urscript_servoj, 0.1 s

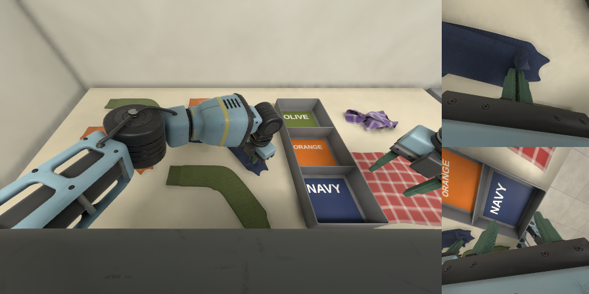R joints 3 91 25 132 95 -94 97, 328 -399 1000, -1 0 -100, -82 -58 0, 65. L joints 101 -11 -100 59 83 -77 17, 484 -120 831, 1 0 -100, -83 -56 -1, 3. Torso joints 443. Base. Head 0 54. Camera 166 0 1346, 59 0 -81, 0 -100 0
servoj([0.0595, 1.5839, 0.4304, 2.3059, 1.6541, -1.6382, 1.6976]) # right
rq_move(104) # right
servoj([1.7561, -0.2004, -1.7480, 1.0382, 1.4567, -1.3492, 0.2915]) # left
rq_move(248) # left
set_torso([0.443])
set_base([0.000, 0.000, 0.0000])
set_head([0.0005, 0.9404])

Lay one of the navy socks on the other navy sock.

servoj([1.7541, -0.2019, -1.7485, 1.0376, 1.4558, -1.3479, 0.2935]) # left
rq_move(253) # left
